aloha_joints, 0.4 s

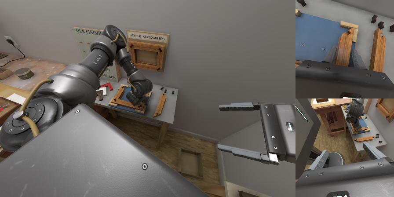R joints 128 49 -113 144 -20 14 -86, 327 -75 343, -8 79 -61, 97 20 14, 110. L joints 97 29 -138 132 -72 -57 34, 470 316 43, 59 18 -79, 29 -96 0, 48. Torso joints 780. Camera 113 42 609, 52 35 -78, 55 -83 0
[1.690, 0.509, -2.408, 2.307, -1.257, -1.003, 0.587, 0.44, 2.236, 0.858, -1.976, 2.510, -0.344, 0.252, -1.506, 1.00, 0.780]

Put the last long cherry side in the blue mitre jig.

[1.725, 0.496, -2.409, 2.336, -1.284, -0.977, 0.630, 0.46, 2.237, 0.860, -1.976, 2.511, -0.344, 0.253, -1.506, 1.00, 0.780]
